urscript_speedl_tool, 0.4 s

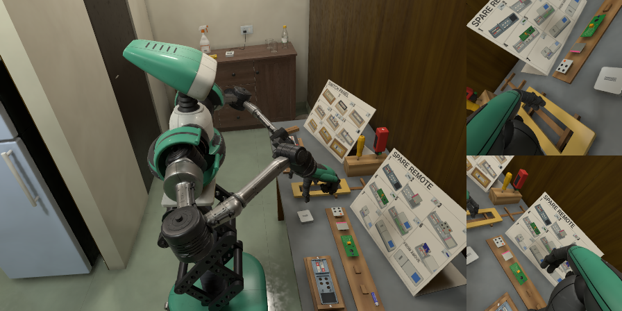R 190 676 752, 1 100 0, 91 -1 41, 66, tips 16 6 125, 23 87 126, 6 87 126, -10 40 66, -21 39 60. L 212 909 1115, 2 100 3, -91 1 41, 96, tips 15 10 123, 24 -102 125, 7 -104 125, -10 -40 66, -22 -39 60. Base. Camera 993, -6 56 83, 99 10 0

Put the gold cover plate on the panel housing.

speedl(in_tool([0.000, 0.000, 0.000, 0.00, 0.00, 0.00]), a=5) # right
rq_move(79) # right
set_thumb([0.000, 0.000, 0.000]) # right
set_index([0.000, 0.000, 0.000]) # right
set_middle([0.000, 0.000, 0.000]) # right
set_ring([0.000, 0.000, 0.000]) # right
set_little([0.000, 0.000, 0.000]) # right
speedl(in_tool([-0.034, -0.060, -0.003, -0.02, 0.04, 1.06]), a=5) # left
rq_move(0) # left
set_thumb([0.000, 0.000, 0.000]) # left
set_index([0.000, -0.003, -0.001]) # left
set_middle([0.000, 0.000, 0.000]) # left
set_ring([0.000, 0.000, 0.000]) # left
set_little([0.000, 0.000, 0.000]) # left
set_base([0.000, 0.000, 0.000])
